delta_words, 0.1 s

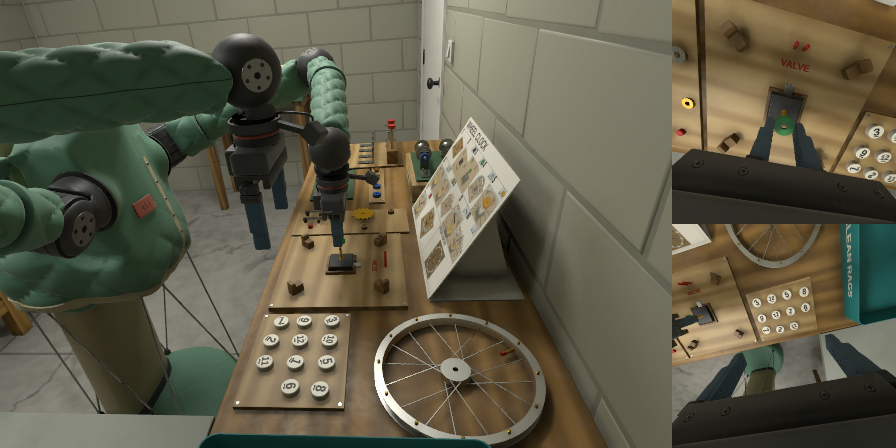R -119 280 539, 0 100 0, -10 0 -100, 110. L -35 475 805, 0 100 0, -8 0 -100, 27. Base. Camera 559, -4 48 88, 100 8 0

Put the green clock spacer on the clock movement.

R right 0 tipaway 0 L down 4 tipaway 0 close 26 B500500500
